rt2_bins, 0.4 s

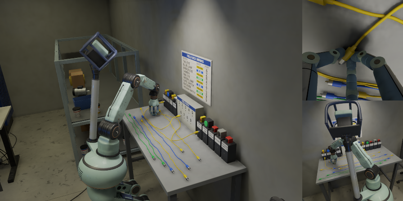R 450 288 17, -5 5 -100, -42 -91 -2, 6, tips 0 -23 145, 4 1 146, -6 0 145. Base. Camera -449 -1506 937, 41 84 -37, 88 -46 -7

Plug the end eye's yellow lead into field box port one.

0 126 129 125 129 129 130 242 128 95 139 156 144 156 100 144 156 128 128 128
